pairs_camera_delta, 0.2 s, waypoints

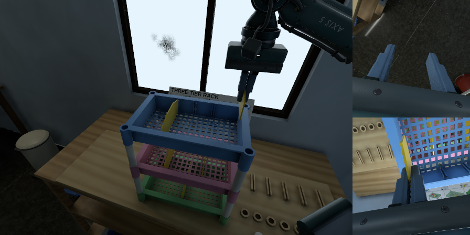R 165 -53 420, 0 80 60, -96 -16 22, 2. L -418 132 282, -1 80 60, 2 60 -80, 50. Base. Head -22 37. Camera 666, 0 -80 -60

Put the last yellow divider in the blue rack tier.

R: position x=-69 y=+3 z=-27 rotation rx=+0.0 ry=-0.2 rz=+0.2 grip=-2 | L: position x=+0 y=+0 z=+0 rotation rx=+0.3 ry=+0.5 rz=-0.3 grip=-1 | base forward=+0 left=+0 turn_left=+0.0
